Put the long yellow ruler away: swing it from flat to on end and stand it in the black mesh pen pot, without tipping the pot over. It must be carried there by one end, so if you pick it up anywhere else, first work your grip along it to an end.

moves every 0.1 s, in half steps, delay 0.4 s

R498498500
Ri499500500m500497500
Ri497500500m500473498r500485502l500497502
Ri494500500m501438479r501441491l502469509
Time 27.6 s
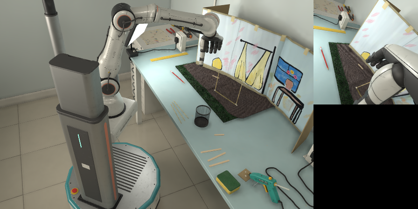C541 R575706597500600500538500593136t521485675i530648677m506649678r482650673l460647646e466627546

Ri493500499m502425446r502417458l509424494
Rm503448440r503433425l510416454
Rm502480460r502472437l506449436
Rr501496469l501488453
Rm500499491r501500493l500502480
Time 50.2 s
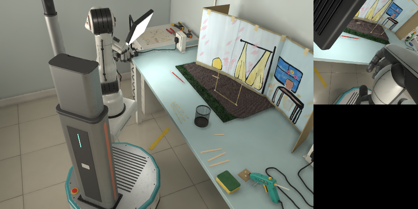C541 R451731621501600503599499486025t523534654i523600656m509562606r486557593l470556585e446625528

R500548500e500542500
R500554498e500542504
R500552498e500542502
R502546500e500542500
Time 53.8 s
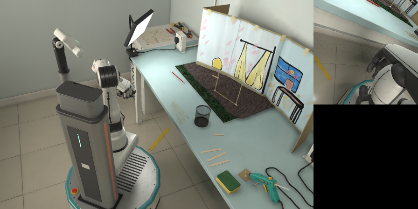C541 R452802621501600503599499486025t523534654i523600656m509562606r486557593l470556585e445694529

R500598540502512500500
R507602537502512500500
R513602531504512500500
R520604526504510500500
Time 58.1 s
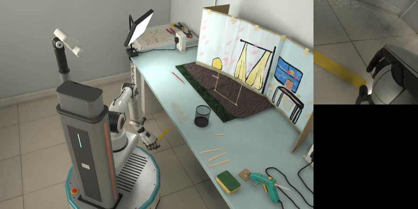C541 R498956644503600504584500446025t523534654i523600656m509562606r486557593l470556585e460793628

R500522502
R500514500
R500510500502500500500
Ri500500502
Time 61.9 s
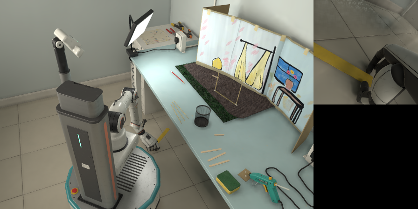C541 R499963645503600504584500446012t525545654i524594655m509561591r486558581l470558574e460800626

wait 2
R500494502498500502500
R500486502496500504500
R500476502491498505500
R498468500489498507500
R494460501487496509500
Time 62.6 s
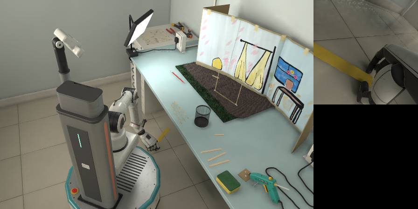C541 R499963645503600504584500446013t525545654i524594655m509563589r486561580l469560572e460800626

R490452499485494511500
R486444501481492512500
R480438500477488512500
R476436500475484514500
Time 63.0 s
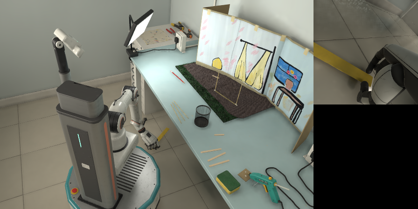C541 R498958645499600497585500447013t524545654i524594655m509563589r486561580l469560572e461794627

R472438497473482513500
R472440497475482512500
R472442499475480510500
R476446500475480510500
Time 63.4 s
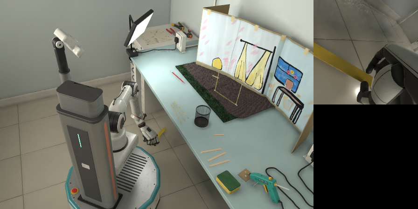C541 R494945644491598482589500454013t524545654i524594655m509563589r486561580l469560572e460784628

R476448498475480510500
R480448498473480507500
R482450498473480505500
R486454499473480505500
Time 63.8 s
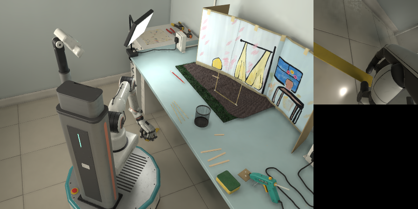C541 R488932643487592462594500467013t524545654i524594655m509563589r486561580l469560572e456777629

R490454499474480503500
R494454501474482503500
R496456500472482503500
R500460500472482501500
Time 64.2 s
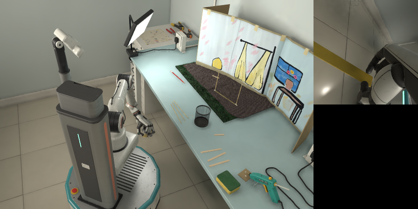C541 R484920641490582444598500482013t524545654i524594655m509563589r486561580l469560572e451774629

R502462500470482499500
R504466500470484499500
R506468501470484497500
R506468501470484497500
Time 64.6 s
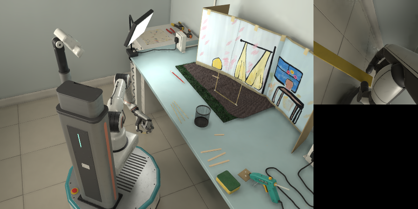C541 R483910640497569428600500496013t524545654i524594655m509563589r486561580l469560572e448774629

R506472501470486497500
R508476501468486495500
R508478499466488495500
R506480499469490493500
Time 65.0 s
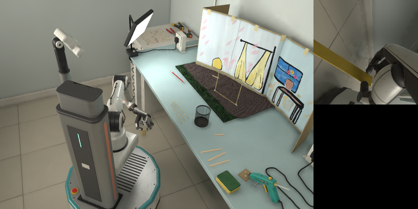C541 R484901640507551415600500508013t524545654i524594655m509563589r486561580l469560572e445779630

R508482501469490493500
R508484499469490493500
R508482497471490493500
R508478497474488494500
